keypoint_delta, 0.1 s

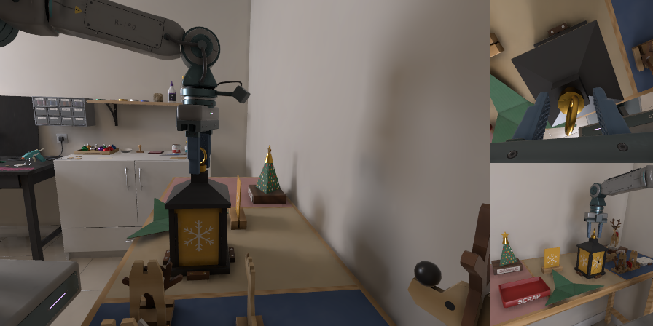R -90 112 519, 0 100 0, -20 -1 -98, 48. Camera 327, 1 20 98, 100 -3 0

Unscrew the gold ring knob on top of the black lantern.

R501500500525500489471500514
